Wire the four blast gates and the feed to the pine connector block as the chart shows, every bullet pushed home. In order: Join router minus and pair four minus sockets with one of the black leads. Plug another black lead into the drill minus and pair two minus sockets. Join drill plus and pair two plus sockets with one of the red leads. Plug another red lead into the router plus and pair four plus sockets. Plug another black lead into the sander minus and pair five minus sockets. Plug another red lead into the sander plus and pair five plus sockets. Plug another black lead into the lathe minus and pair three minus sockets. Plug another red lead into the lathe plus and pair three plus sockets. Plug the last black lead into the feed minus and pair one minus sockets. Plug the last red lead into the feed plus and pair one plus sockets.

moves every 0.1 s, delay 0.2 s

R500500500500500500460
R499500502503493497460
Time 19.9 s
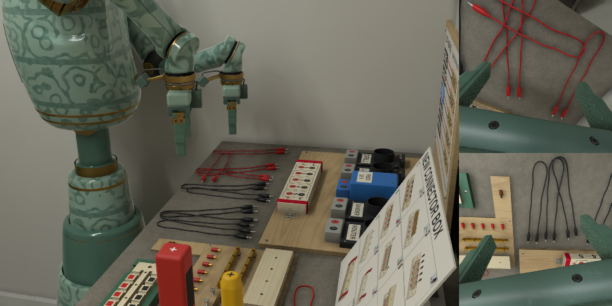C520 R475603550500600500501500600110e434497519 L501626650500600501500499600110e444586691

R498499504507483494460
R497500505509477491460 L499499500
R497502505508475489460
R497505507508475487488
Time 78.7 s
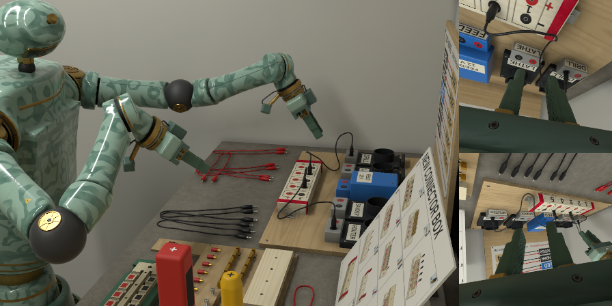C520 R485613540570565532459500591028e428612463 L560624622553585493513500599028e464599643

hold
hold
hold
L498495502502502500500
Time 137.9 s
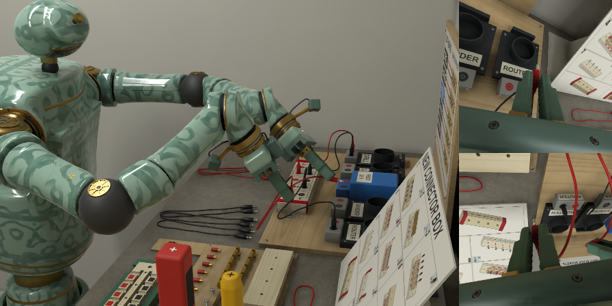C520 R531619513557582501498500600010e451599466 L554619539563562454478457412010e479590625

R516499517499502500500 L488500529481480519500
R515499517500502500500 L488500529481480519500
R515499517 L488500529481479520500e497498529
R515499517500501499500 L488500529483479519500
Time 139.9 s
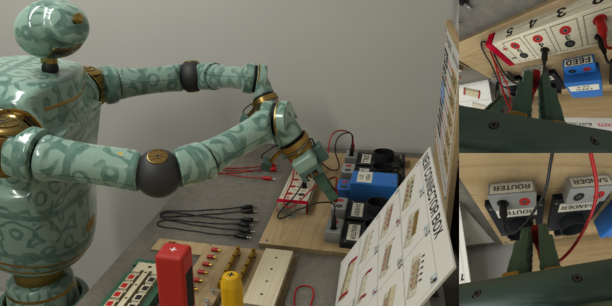C520 R556634537557582495509501600010e466601500 L537628588538582456577499564009e471592667

R499507500 L499522500e498508501
R499504500 L499512500
L499503500
hold
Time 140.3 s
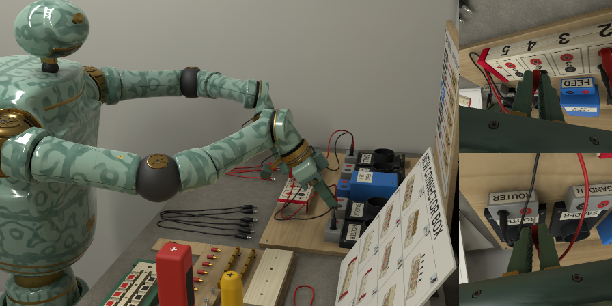C520 R556637537557582495509501600010e465602501 L537637588537582457576500565009e471596667

hold
L499499500499500500500
hold
hold
R500499499 L500499500
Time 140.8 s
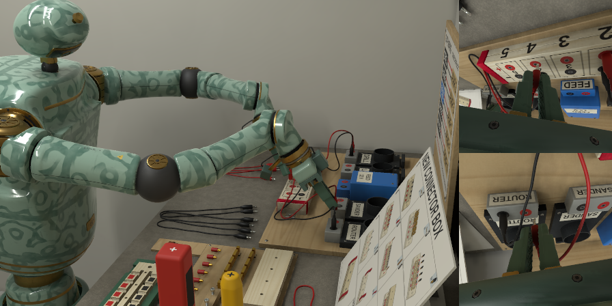C520 R556637537557582495509501600010e465602501 L537637588537582456576500565009e471596668

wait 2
R499499500
hold
R499500498 L501499498
R499503493 L503499494
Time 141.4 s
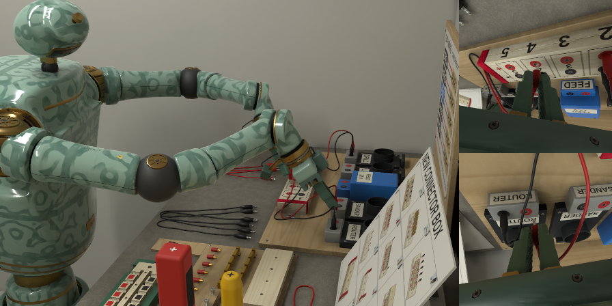C520 R556637537557582495509500600010e465602500 L537637588537582456576501565009e471596668

R500505492 L503500493
R500505495 L502501495
R499503499 L500502499
R499503500 L499503501
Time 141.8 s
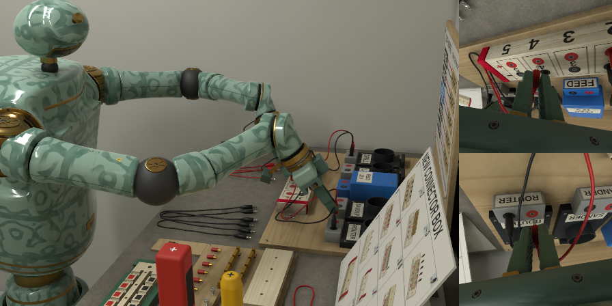C520 R556639535557582495509500600010e465603499 L538638585537582456576501565009e472596665

R500503500 L499503500
R500504500 L499504500
R499504500 L499504500
R499504500 L499505500
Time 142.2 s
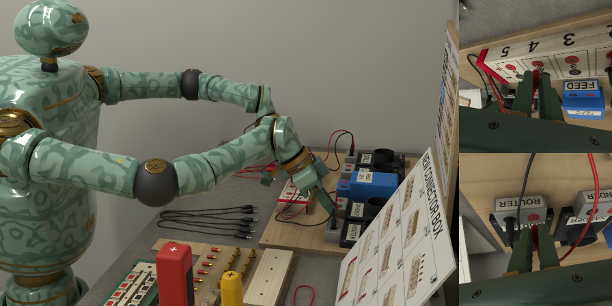C520 R556640535557582495509500600010e465604499 L538639586538581456576500565010e472597665

R500504500 L499505500
hold
hold
hold
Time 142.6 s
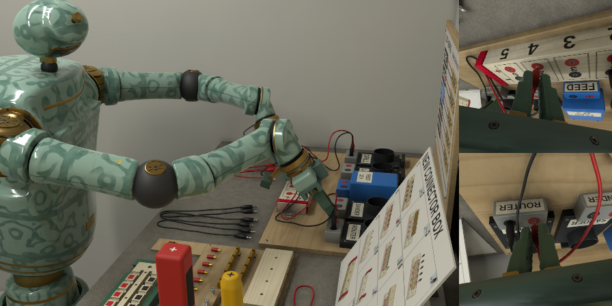C520 R556641535557582495509501600010e465605499 L538640586538581456576500565010e471598666

R500507500501500502500 L500507500501500501500
R500511500501500503500 L500512500502500502500
R500513500500500503500 L500515500503500503500
R500514500500500503500 L500516500
R500514500 L500513500
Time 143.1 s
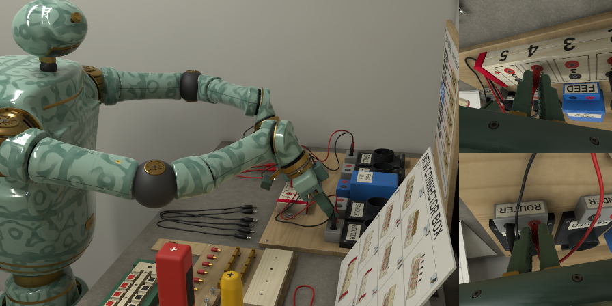C520 R556643535557582495509500600010e465605500 L538642586538582457576500565010e472598665

R500509500 L500512500
R500503500500500502500 L500506500501500502500
R500497500500500500500 L499500500500500501500
R499495500 L499498500500500500500
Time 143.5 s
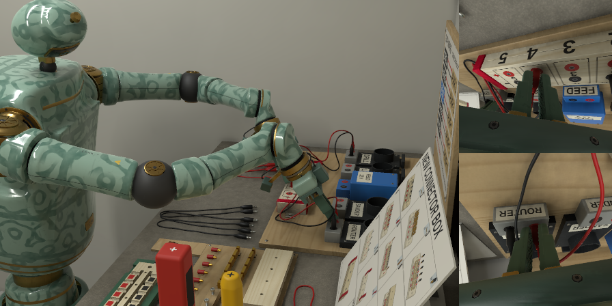C520 R556644535556582495509500600010e465606500 L538642586538582457576500566010e472598665

hold
hold
hold
hold
R499496500500500499510 L499499500500500500510
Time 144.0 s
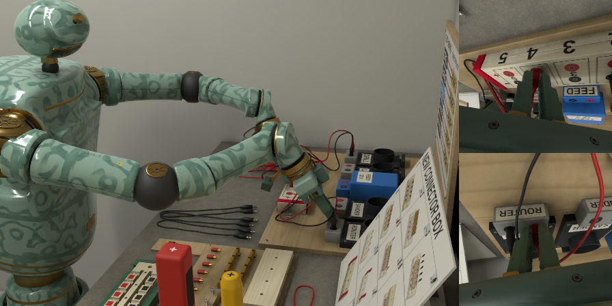C520 R556644535556583495509500600010e465606499 L538642586537582457576500565010e472598665

R499497500500500499506 L499500500500500500506
hold
R498500500 L499499501
R493487500 L495487505
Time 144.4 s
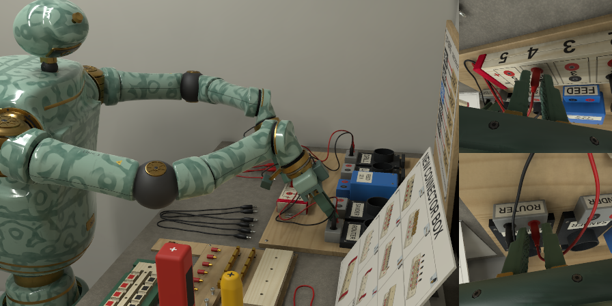C520 R556642535557582495509500600016e464605499 L538642586537582457576500565016e472598665

R487474500499499499512e501489487 L491473509500501499512
R486468500493493499500 L491467509503507495500
R489471500487486499500 L493467506507513490500
R492476500482479499500 L495471502511518486500
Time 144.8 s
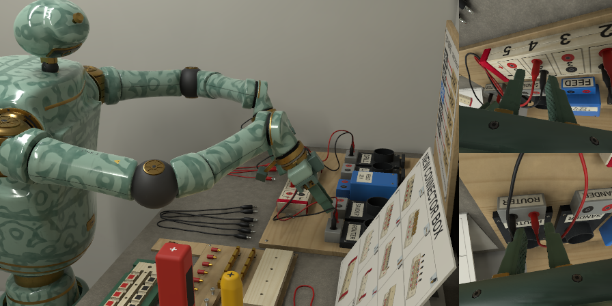C520 R552634535558581494505504600028e464602495 L536632589538581456578497562028e470594669

R492479500479476499500 L496475500513522484500
R491483500478475499500 L497478498514523483500
R491485500477475499500 L497481497515523482500
R491489499476476499500 L496486496516523482500
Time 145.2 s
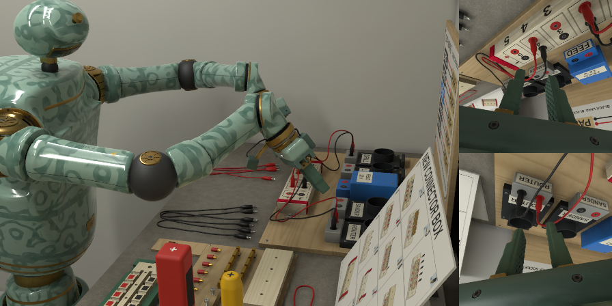C520 R548624535561578490468536588028e464597492 L534620589545578458589465529028e469590671

R491490499476476499500 L496488495516523482500
R490492500476476500500 L497490495516522483500e500494500
R489493500475477501500 L497491495517522483500
R489494499475477501500 L496493494518522483500
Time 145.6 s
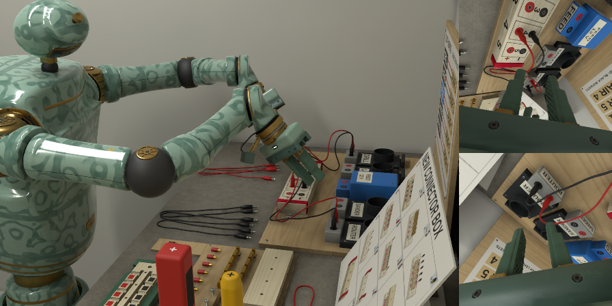C520 R544620535565574485442561553028e464594489 L533616587552575459579439489028e469588671

R490495499475478501500 L496494494518521483500
R490496499475478502500 L496495493519521483500
R489497500475478502500 L496496494519520483500
R489498499474479502500 L496498494519520484500
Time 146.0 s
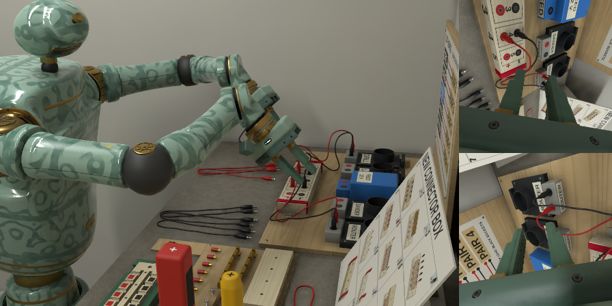C520 R541618535568571481430570512028e463592487 L531614585558571461555430454028e470587671

R489498499474479503500 L496499494520520484500
R489499499474479503500 L496499493521519484500
R489500499474480503500 L496499493521519484500
R489499499474481504500 L496500493522518485500
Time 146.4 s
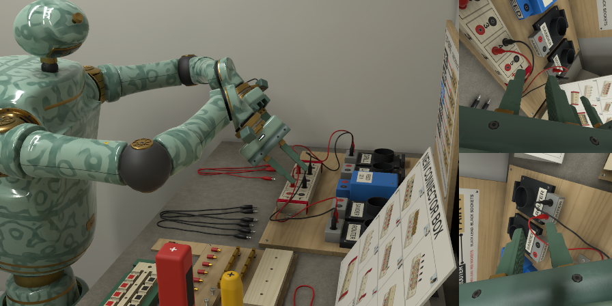C520 R536618535571567477430561463028e463590485 L530613582565567463520439423028e470587669

R489500500473481504500 L496501493522518485500
R489500499472480504500 L496500493523518485500
R489500499473481505500e500490500 L496500494523518485500
R489500499473482505500 L496500494523517485500
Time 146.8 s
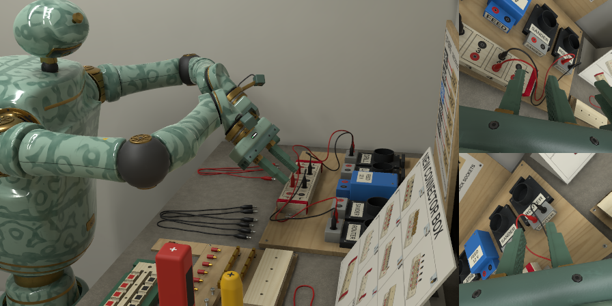C520 R532618535574562472444533424028e462587484 L528613579571562466485467407028e471586667

R490500500474483505500 L496501495522515487500
R494500500483490503500 L498500497514509492500
L499499499505503497500
hold
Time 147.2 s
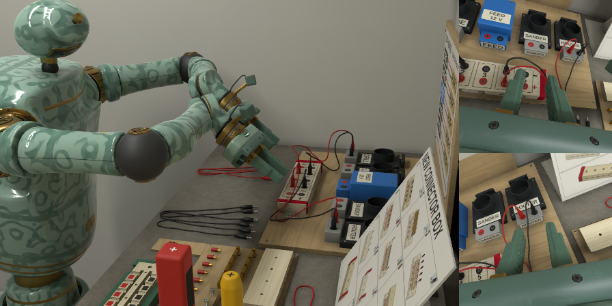C520 R528618535576557469462499408028e462584484 L527613577576557468462500408028e472584665

hold
hold
Re500510499
Re500522499
Re500527500
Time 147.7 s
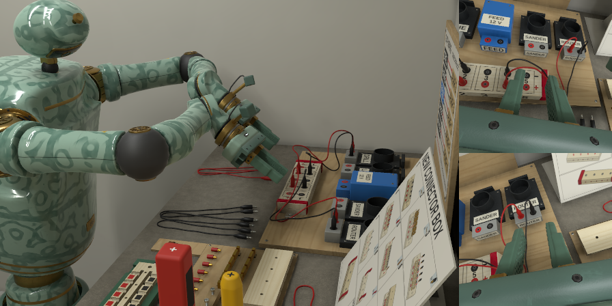C520 R528618535576557468462500408028e462586484 L527613577576557468462500408028e472584665

Re500520501
hold
hold
R479507499 L495499494
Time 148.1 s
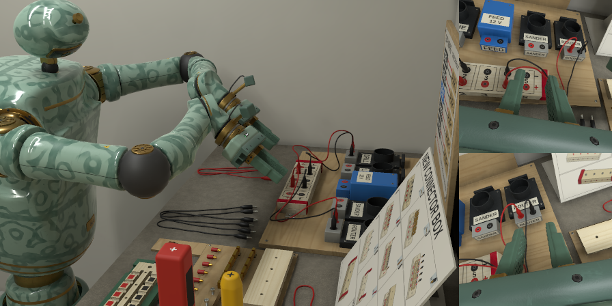C520 R528618535575558468462500408028e462593485 L527614577576557468462500408028e472584665

R458516499 L491500487
R451522498 L489499483
R455527498 L489499484
R465536499 L489500485
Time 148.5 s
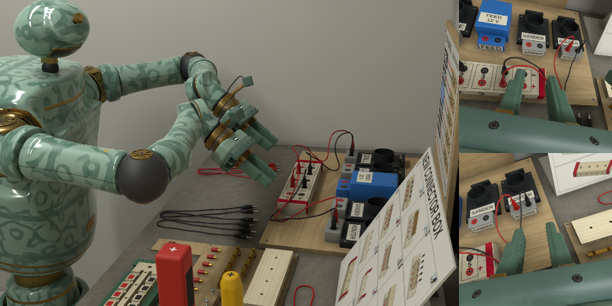C520 R514624535576557469462500408028e461595481 L524613573576557468462499408028e474584662

R477544499 L489500485e505494487
R488544499 L490500486
R495536500 L492499488
R498520500 L495499493
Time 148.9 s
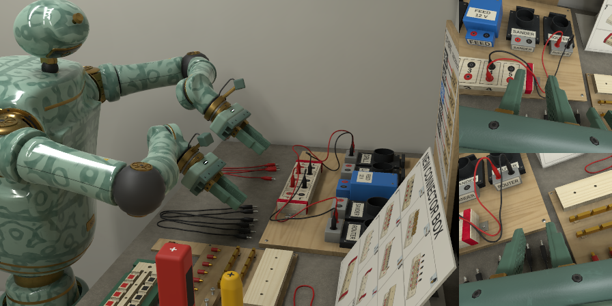C520 R504639535576557468462500408028e459604481 L520613567576557468462499408028e475582656

hold
R499500500
hold
R500501500500499500492
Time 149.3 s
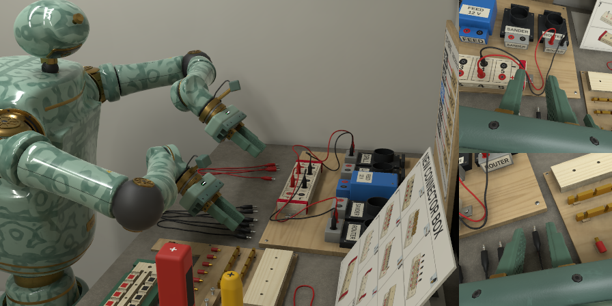C520 R504646535576557468461500408028e459607481 L518613565576557468462499408028e476581654

R502506501500497500500
R503512501500495500500
R503513500
R502512499
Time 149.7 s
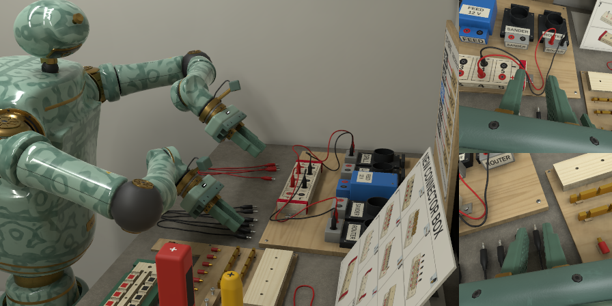C520 R505649536577557471465500406020e458608480 L518613565576557468462499408028e476581654

R501510500
R500507500
R499504500
R499501500
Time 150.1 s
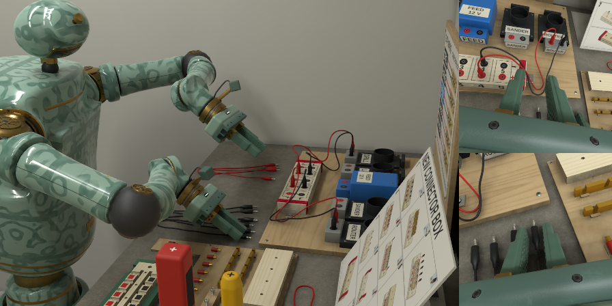C520 R505653535577557472466500406020e457610480 L518613565576557468462499408028e476581654

hold
hold
R499500500
R500499500500500501480
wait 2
